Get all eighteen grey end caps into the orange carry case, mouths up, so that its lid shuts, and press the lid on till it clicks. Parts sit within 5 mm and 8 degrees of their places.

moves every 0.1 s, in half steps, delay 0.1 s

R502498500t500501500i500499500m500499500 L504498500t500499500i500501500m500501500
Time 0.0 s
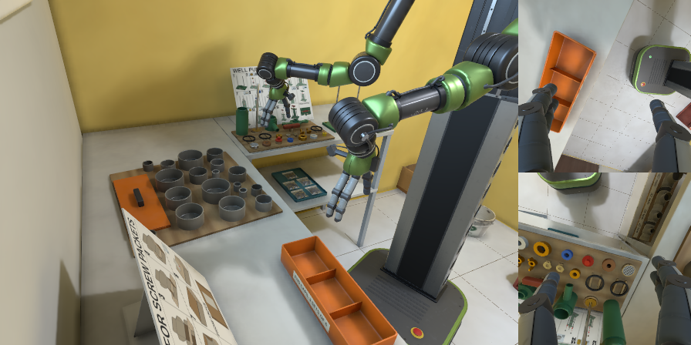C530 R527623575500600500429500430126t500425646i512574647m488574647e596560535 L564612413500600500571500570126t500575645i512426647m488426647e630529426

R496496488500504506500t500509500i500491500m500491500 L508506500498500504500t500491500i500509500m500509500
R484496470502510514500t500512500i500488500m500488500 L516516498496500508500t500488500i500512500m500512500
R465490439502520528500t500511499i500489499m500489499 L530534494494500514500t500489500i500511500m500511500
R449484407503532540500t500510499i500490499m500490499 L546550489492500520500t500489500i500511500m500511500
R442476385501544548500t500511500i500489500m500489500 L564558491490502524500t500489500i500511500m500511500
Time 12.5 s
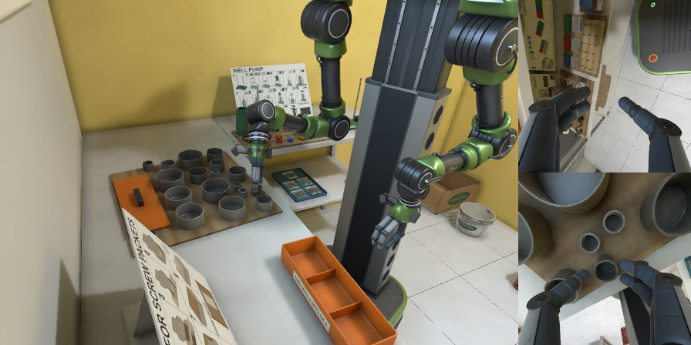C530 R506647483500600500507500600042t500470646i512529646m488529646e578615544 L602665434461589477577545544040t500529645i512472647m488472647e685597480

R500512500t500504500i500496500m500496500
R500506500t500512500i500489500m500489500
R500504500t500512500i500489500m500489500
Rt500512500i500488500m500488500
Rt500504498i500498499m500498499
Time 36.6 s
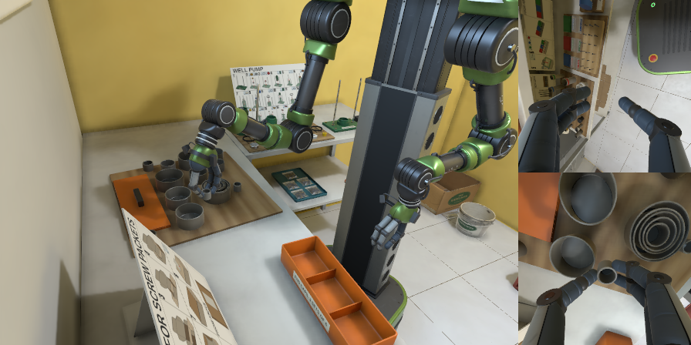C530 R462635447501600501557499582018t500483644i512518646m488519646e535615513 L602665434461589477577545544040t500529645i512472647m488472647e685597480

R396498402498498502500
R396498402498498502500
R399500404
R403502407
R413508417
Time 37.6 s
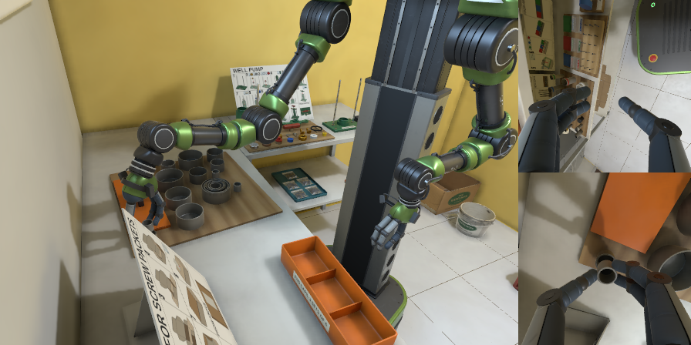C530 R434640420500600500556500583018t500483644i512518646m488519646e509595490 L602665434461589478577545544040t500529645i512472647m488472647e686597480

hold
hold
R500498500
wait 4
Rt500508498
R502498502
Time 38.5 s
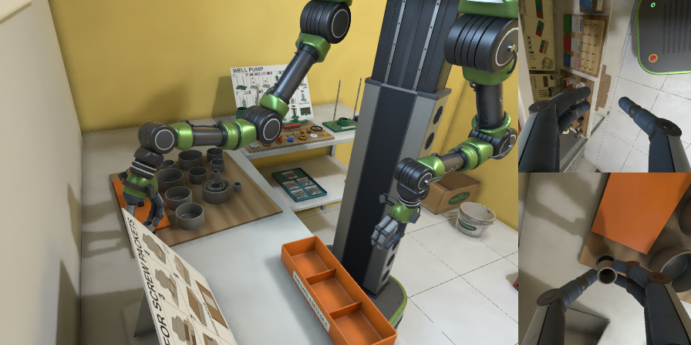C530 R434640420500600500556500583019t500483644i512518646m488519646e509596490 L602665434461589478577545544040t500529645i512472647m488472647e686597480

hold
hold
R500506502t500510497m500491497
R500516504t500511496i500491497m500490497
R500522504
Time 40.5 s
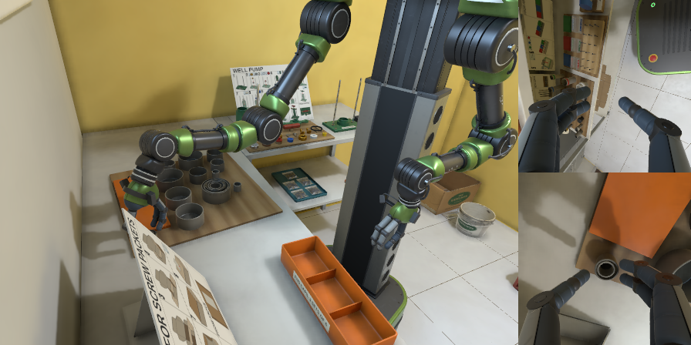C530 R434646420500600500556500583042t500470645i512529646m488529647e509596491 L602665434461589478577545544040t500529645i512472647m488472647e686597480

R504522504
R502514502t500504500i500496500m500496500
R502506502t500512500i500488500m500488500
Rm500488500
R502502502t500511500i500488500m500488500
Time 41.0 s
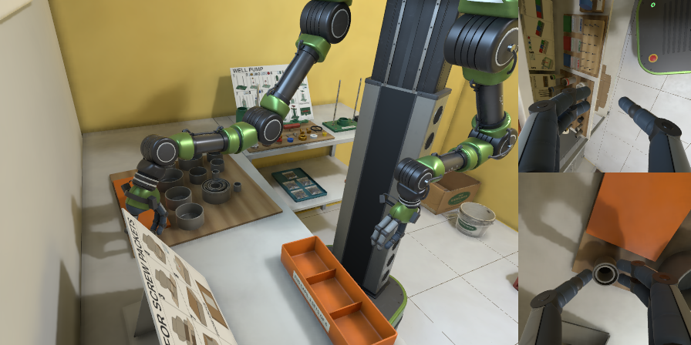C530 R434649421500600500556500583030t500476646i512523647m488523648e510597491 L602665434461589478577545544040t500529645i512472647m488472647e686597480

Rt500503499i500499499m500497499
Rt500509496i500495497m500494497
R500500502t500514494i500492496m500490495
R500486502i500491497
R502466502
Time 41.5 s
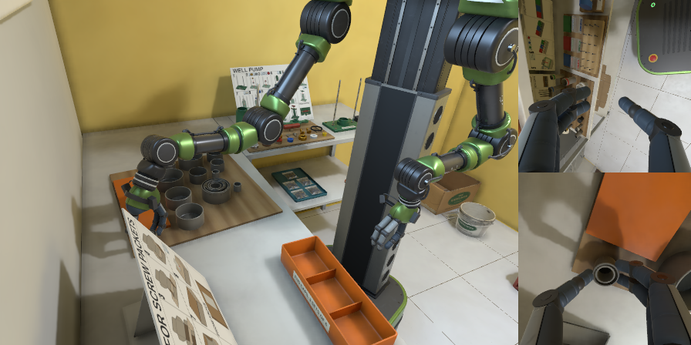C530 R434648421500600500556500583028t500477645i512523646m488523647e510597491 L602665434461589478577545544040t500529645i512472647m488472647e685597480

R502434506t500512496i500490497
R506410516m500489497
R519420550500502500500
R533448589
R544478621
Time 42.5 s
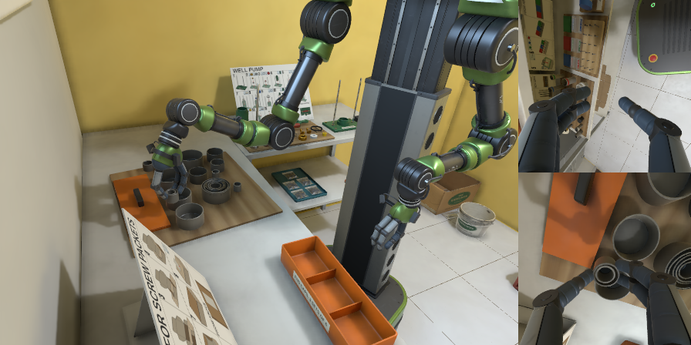C530 R446634455499600499557501582028t500477645i512523646m488523647e525611511 L602665434461589478577545544040t500529645i512472647m488472647e685597480

R548500637502502498500
R548500637
R548500637
R550500637
R550500635502502500500
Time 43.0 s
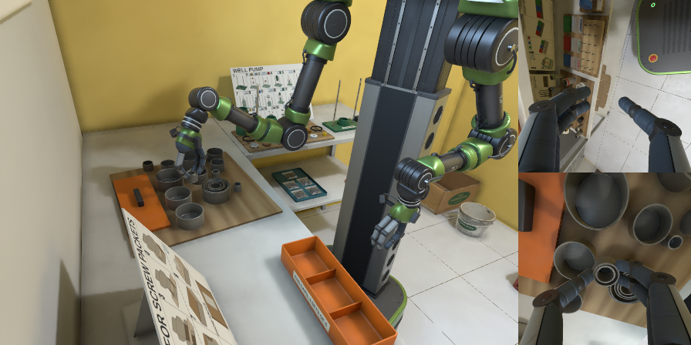C530 R457634486499600499558501582028t500477645i512523646m488523647e538617524 L602665434461589478577545544040t500529645i512472647m488472647e685597480

R550500635
R548500635
R548502635
R546502629500502498500
R542506617
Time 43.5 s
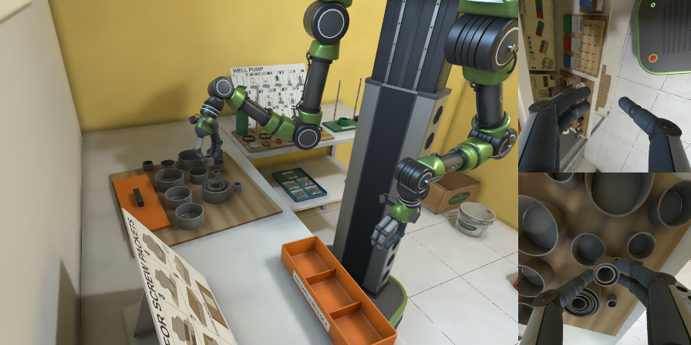C530 R466634514499600499559501581028t500477645i512523646m488523647e552619530 L602665434461589478577545544040t500529645i512472647m488472647e685597480

R531516588
R521526554
R508522524
R504512508502500500500
hold
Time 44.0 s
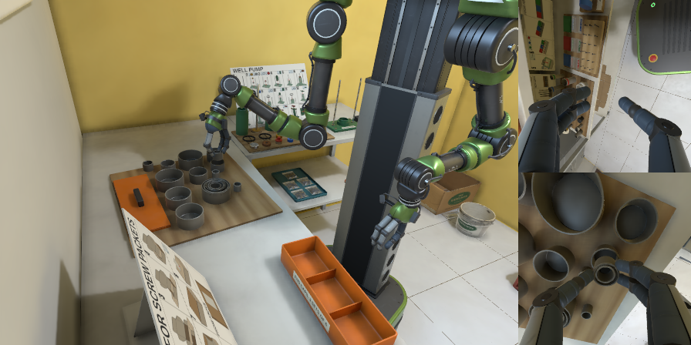C530 R470637523500600500559500581028t500477645i512523646m488523647e557619530 L602665434461589477577545544040t500529645i512472647m488472647e685597480

hold
R500500500
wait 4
R500500500
hold
hold
R500512498t500515495i500488496m500486496
R500522498t500516494i500487496
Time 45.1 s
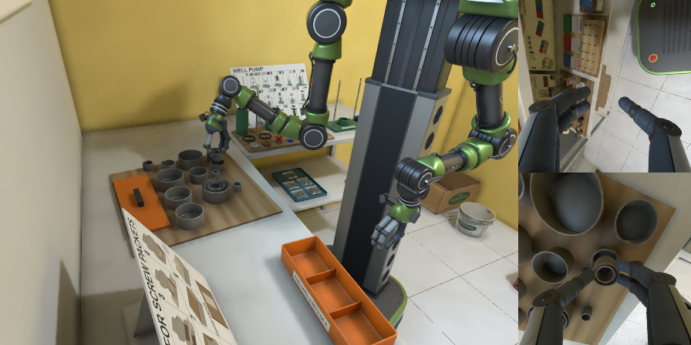C530 R469638523500600500559500581028t500477645i512523646m488523647e558619530 L602665434461589477577545544040t500529645i512472647m488472647e685597480

R502532498
R502530500
R502526500
R502518500t500512496i500490497m500489497
Rt500504499i500497499m500496499
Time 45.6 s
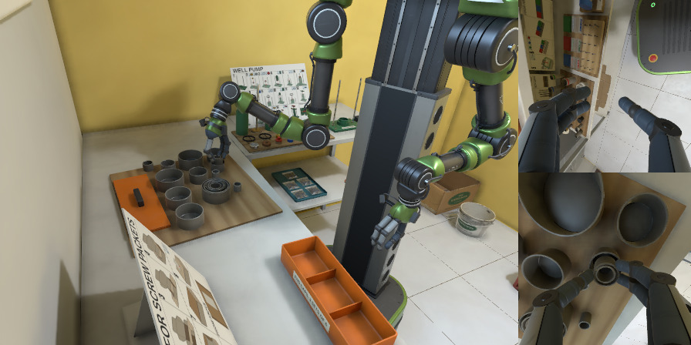C530 R470643523500600500559500581028t500478645i512523646m488523647e560619530 L602665434461589477577545544040t500529645i512472647m488472647e685597480

Rt500499500i500501500m500501500
Rt500498500i500502500m500502500
Rt500497500i500503500m500503500
Rt500496500i500504500m500504500
Rt500488500i500512500m500513500
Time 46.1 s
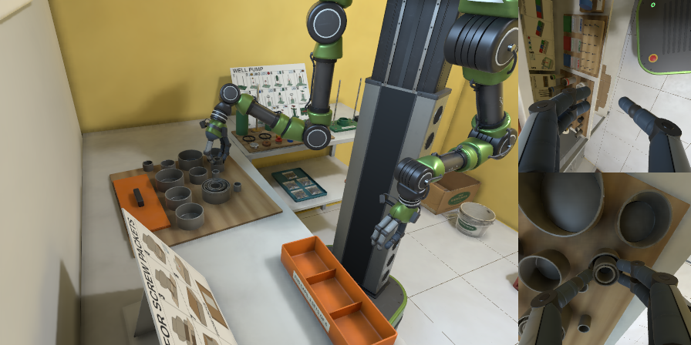C530 R470644523500600500559500581034t500474645i512526646m488526647e560619530 L602665434461589477577545544040t500529645i512472647m488472647e685597480

Rt500488500m500514499
Rm500509500
R500500500m500503500
R500502500
R500512502
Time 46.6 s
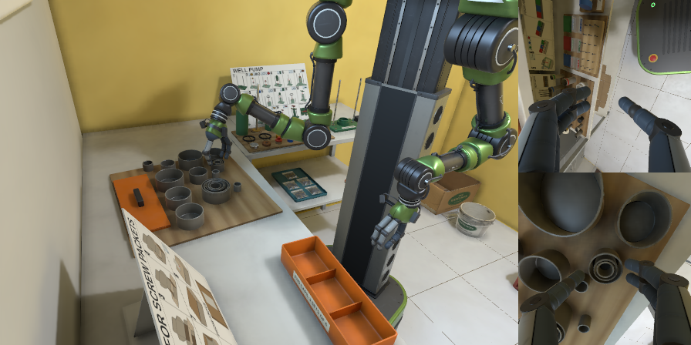C530 R470644523500600500559500581058t500462645i512537646m488538647e560619530 L602665434461589477577545544040t500529645i512472647m488472647e685597480

R498522502
R500522502
R500516500t500504500i500496500m500496500
Rt500512500i500488500m500488500
R500504500i500488500m500488500
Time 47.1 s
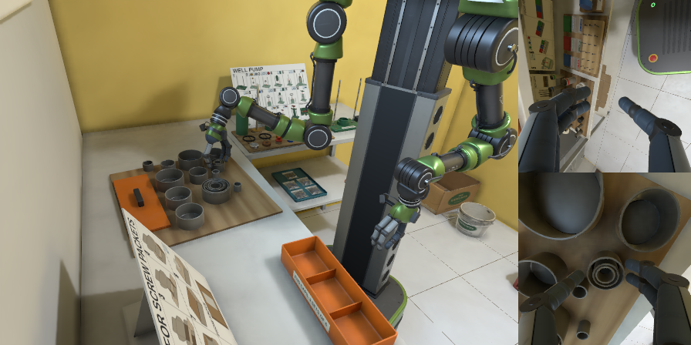C530 R469648523500600500559500581050t500466645i512533647m488534647e562619530 L602665434461589477577545544040t500529645i512472647m488472647e685597480

R500502500t500511500i500488500m500488500
Rt500505499i500496499m500497499
Rt500512496i500491497m500492497
R500500500t500518494i500487496m500488496
R500486500
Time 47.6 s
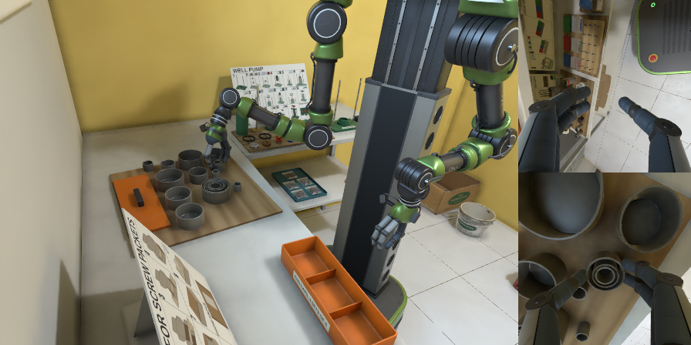C530 R469648523500600500559500581045t500469645i512531647m488531647e562619530 L602665434461589477577545544040t500529645i512472647m488472647e685597480

R500468500t500518495i500485497m500486497
R498434498
R492412488500498500500
R469420458500490500500
R447448427500482500500
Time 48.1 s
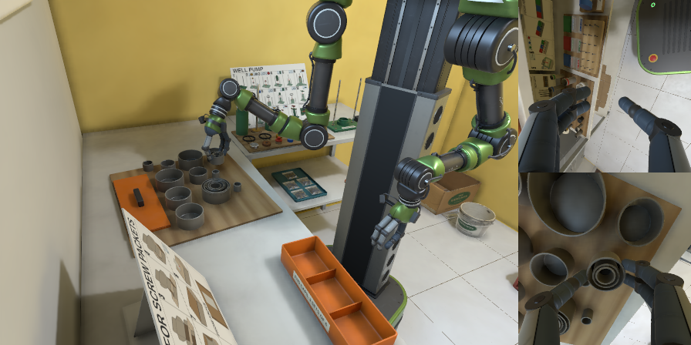C530 R467635520499600500557500582045t500469645i512531647m488531647e555619530 L602665434461589477577545544040t500529645i512472647m488472647e685597480

R431476405500476500500
R428494403500476500500
R445508425500480500500
R465516451
R486514476498494500500
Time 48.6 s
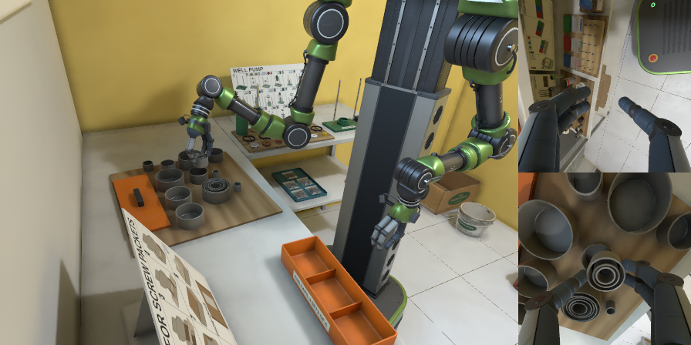C530 R455635504500600501545499589044t500469645i512531647m488531647e540617528 L602665434461589478577545544040t500529645i512472647m488472647e685597480

R496508490
hold
hold
hold
hold
hold
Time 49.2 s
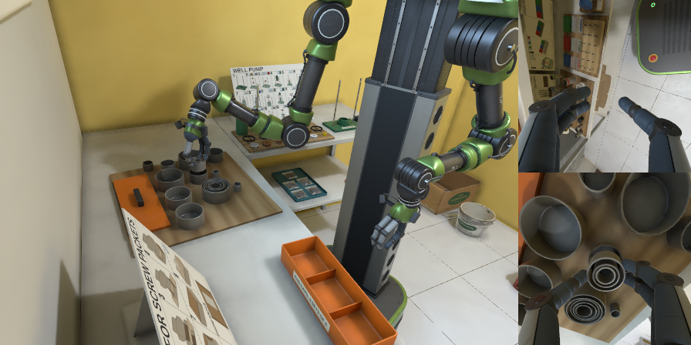C530 R454636503500600500545500590044t500469645i512531647m488531647e539617528 L602665434461589477577545544040t500529645i512472647m488472647e685597480

R500488502
R498480508
R486476524
R477480542
R467486559
R465492563
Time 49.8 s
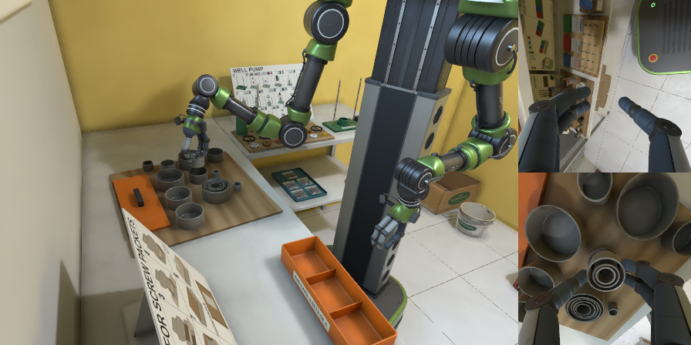C530 R452633507500600500545500589044t500469645i512531647m488531647e535616529 L602665434461589478577545544040t500529645i512472647m488472647e685597480

R471496554
R481498538
R490498520
hold
R500498502
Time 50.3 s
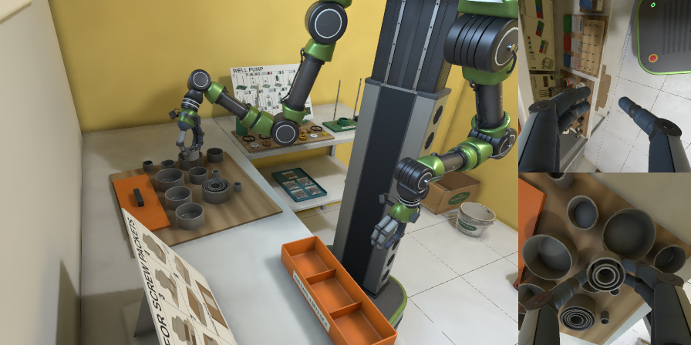C530 R447632516500600500545500590044t500469645i512531647m488531647e531615531 L602665434461589477577545544040t500529645i512472647m488472647e685597480

hold
hold
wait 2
R510500488
R520500472
R533504445
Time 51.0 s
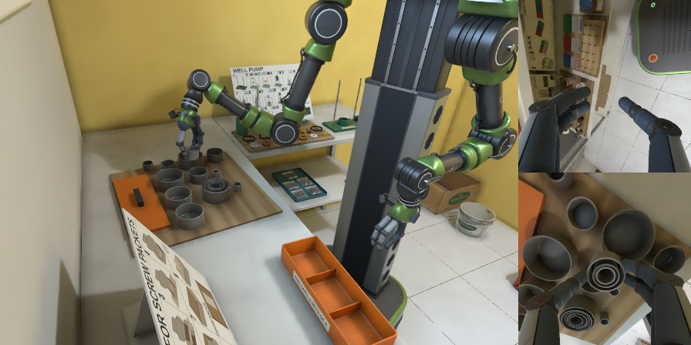C530 R448632514500600500545500590044t500469645i512531647m488531647e532616530 L602665434461589477577545544040t500529645i512472647m488472647e685597480

R543506429
R541514435
R531520454
R516516476
R508510490
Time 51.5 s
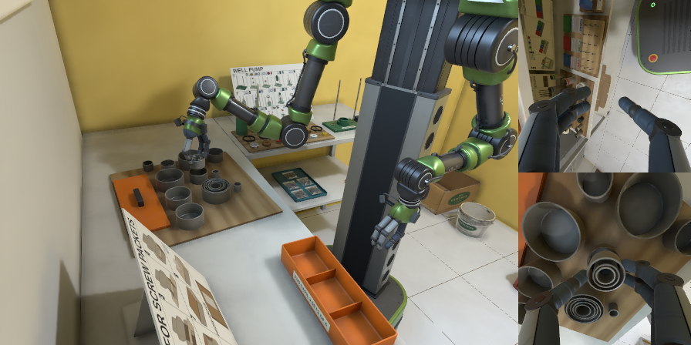C530 R454635503500600500545500590044t500470645i512531647m488531647e539617528 L602665434461589477577545544040t500529645i512472647m488472647e685597480

R502502498
hold
hold
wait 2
R500490502
R498482508
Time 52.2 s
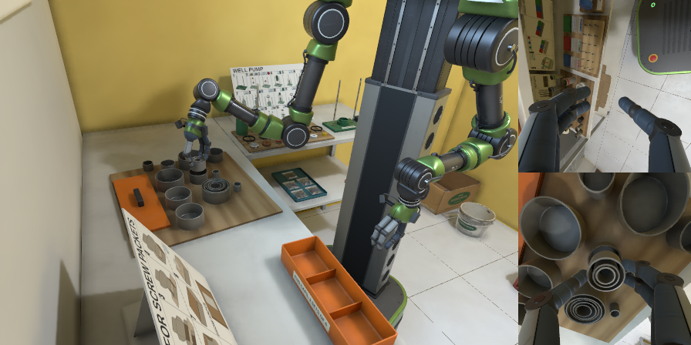C530 R454635503500600500545500590044t500470645i512531647m488531647e539617528 L602665434461589477577545544040t500529645i512472647m488472647e685597480

R488476524t500517496i500484496
R477478542
R467486557
R465492563
R471496554
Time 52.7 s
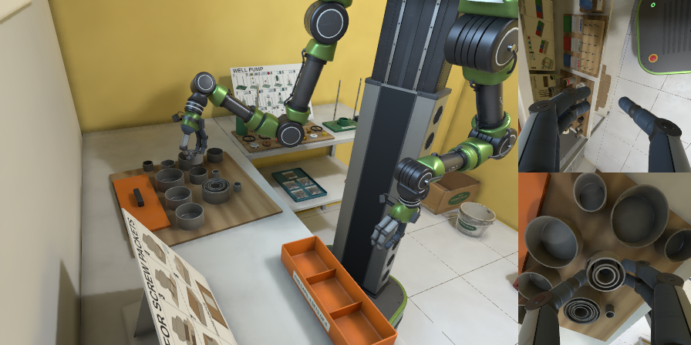C530 R449632513500600500545500589045t500469645i512531647m488531647e534616530 L602665434461589477577545544040t500529645i512472647m488472647e685597480

R481498540502500500500
R490498522
hold
hold
hold
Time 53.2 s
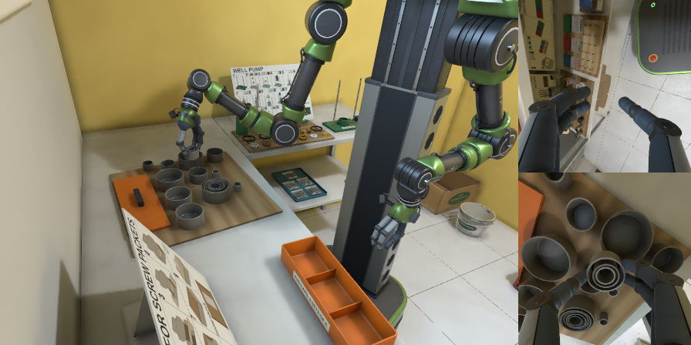C530 R447632517500600501545499590045t500469645i512531647m488531647e531615531 L602665434461589477577545544040t500529645i512472647m488472647e685597480

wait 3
R508500486
R518500470500500502500
R533504443
R543506429
R539514433
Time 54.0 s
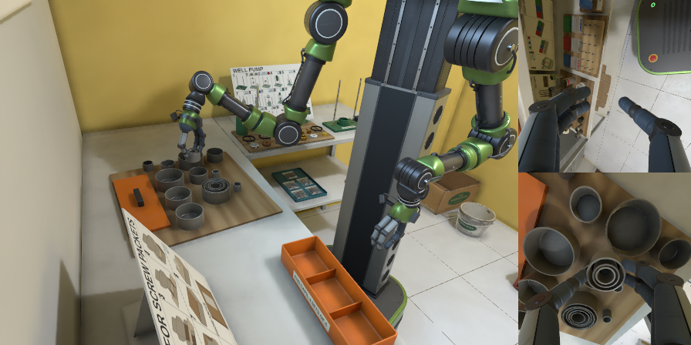C530 R451633509499600501545500590045t500469645i512531647m488531647e535616529 L602665434461589477577545544040t500529645i512472647m488472647e685597480

R529520452
R516518476
hold
R502502498498500500500
hold
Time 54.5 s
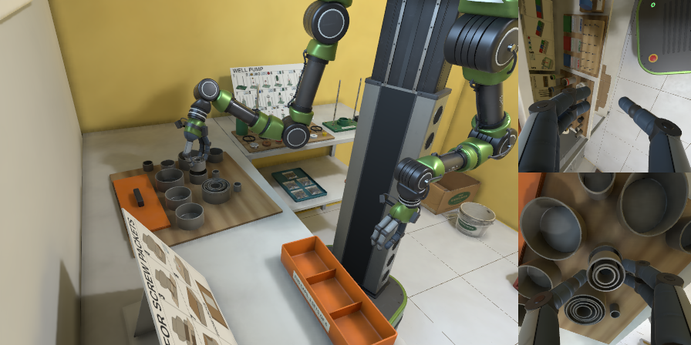C530 R454636503499600501545500590045t500469645i512531647m488531647e540617528 L602665434461589477577545544040t500529645i512472647m488472647e685597480

hold
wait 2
R502512502t500521494i500481495m500483496
R502526502t500522494i500480495m500482496
R502536502i500480494
R502534500
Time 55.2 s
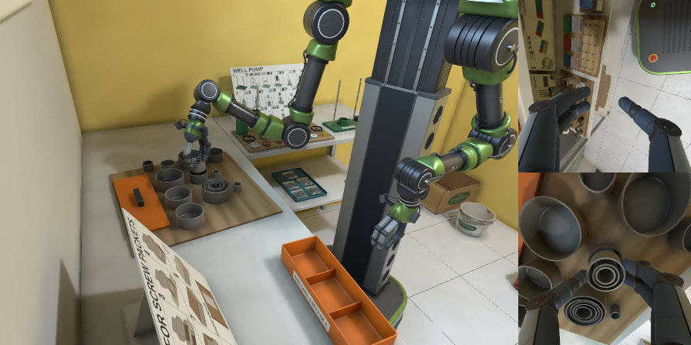C530 R454639503499600500545500590044t500470645i512531646m488531647e541617528 L602665434461589477577545544040t500529645i512472647m488472647e685597480

R502528500
R502518500t500517495i500485496m500486497
R502510500t500506499i500495499m500495499
Rt500499500i500501500m500501500
Rt500498500i500502500m500502500
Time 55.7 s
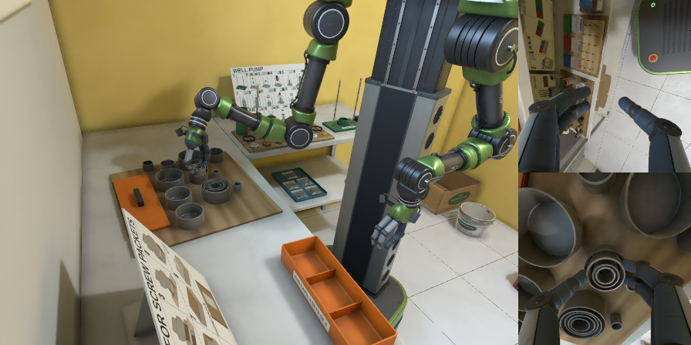C530 R454643503499600500545500590046t500469645i512532646m488531647e543618529 L602665434461589477577545544040t500529645i512472647m488472647e685597480

Rt500497500i500503500m500503500
Rt500497500i500504500m500504500
Rt500489500i500511500m500512500
Ri500509500m500510500
hold
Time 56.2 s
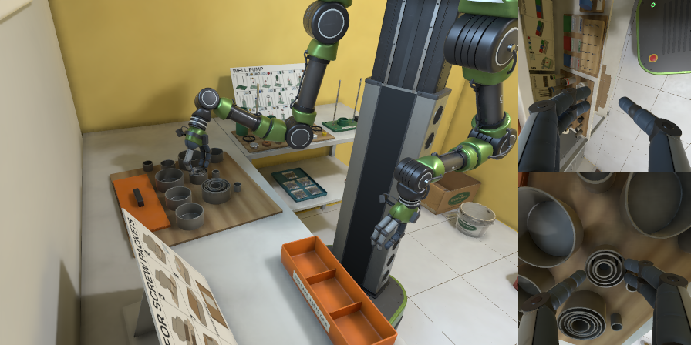C530 R455643503499600500545500590062t500460645i512539647m488540647e543618529 L602665434461589477577545544040t500529645i512472647m488472647e685597480

hold
R500500500
R500512502
R500522502
R502522502
R502514500t500505500i500496500m500496500
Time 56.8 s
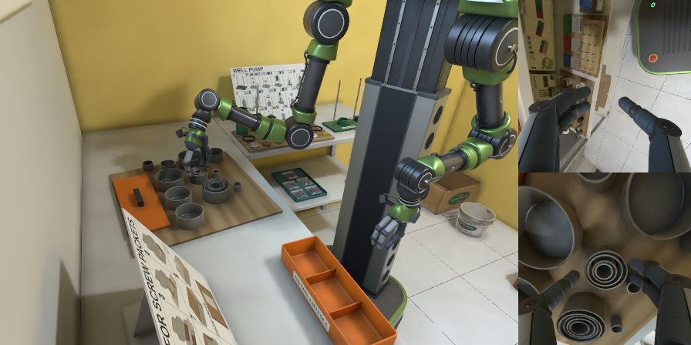C530 R454646503499600500544500590070t500456645i512543646m488544647e544618529 L602665434461589477577545544040t500529645i512472647m488472647e685597480

R502506500t500513500i500488500m500488500
R502504500i500488500m500488500
Rt500507500i500493500m500493500
Rt500508499m500494499
Rt500517497i500488498m500488498
R502500500t500524494i500482497m500482497
R502488500
R502470500t500524494i500481496m500480496
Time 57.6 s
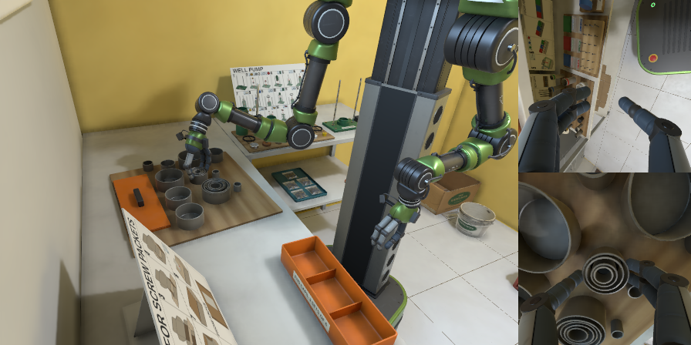C530 R454647503499600500545500590057t500463645i512537647m488538647e544618529 L602665434461589477577545544040t500529645i512472647m488472647e685597480

R500436498
R500412488500498500500
R501420452
R505444412
R506472380500498498500
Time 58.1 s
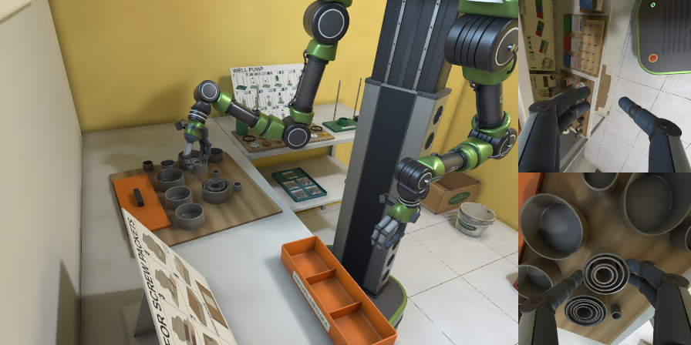C530 R455633497499600500544500590057t500463645i512537647m488538647e538617527 L602665434461589477577545544040t500529645i512472647m488472647e685597480

R508488366500496500500
R508496362500496500500
R508498362498496500500
R508498364498496500500
R508498364498496500500
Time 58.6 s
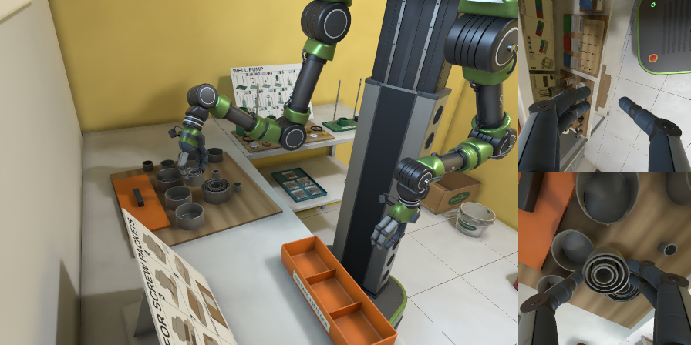C530 R456632468500600501541499591057t500463645i512537647m488538647e532615518 L602665434461589477577545544040t500529645i512472647m488472647e685597480

R506498370
R506498380498496502500
R505504410
R505510440
R504508470
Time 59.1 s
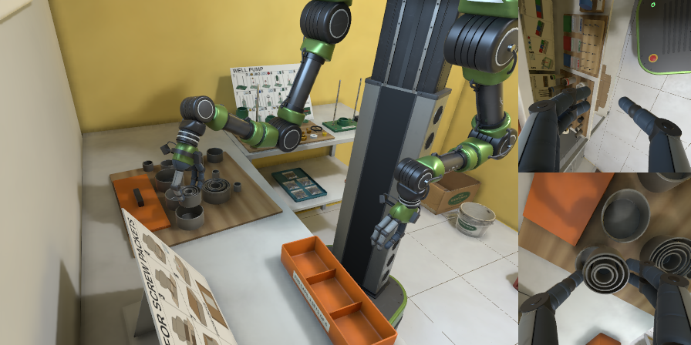C530 R457633445500600500539500592057t500463645i512537647m488538647e527612509 L602665434461589478577545544040t500529645i512472647m488472647e685597480

R504504488500500500500
hold
hold
hold
hold
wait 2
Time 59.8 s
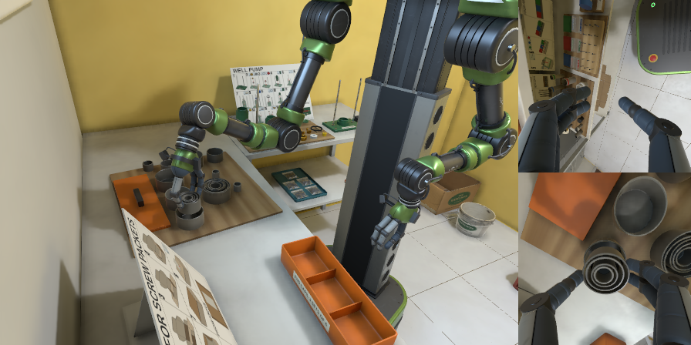C530 R457634444500600501539500592057t500463645i512537647m488538647e527611508 L602665434461589478577545544040t500529645i512472647m488472647e685597480

hold
R502496504
hold
hold
R502498502
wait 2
R500514500t500527493i500478495m500477495
R500530500t500528492
R502540500i500477495
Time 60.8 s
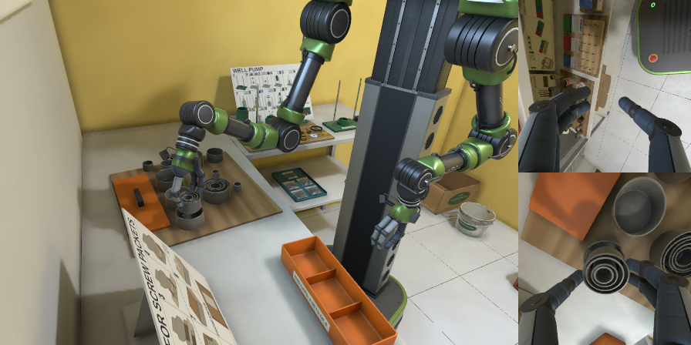C530 R457635444500600501539500592057t500464645i512537646m488538647e528612509 L602665434461589478577545544040t500529645i512472647m488472647e685597480

R502540502498500500500
R504530502
R502520502t500521495i500483497m500482497
R502510502t500507499i500494499m500494499
Rt500499500i500501500m500501500
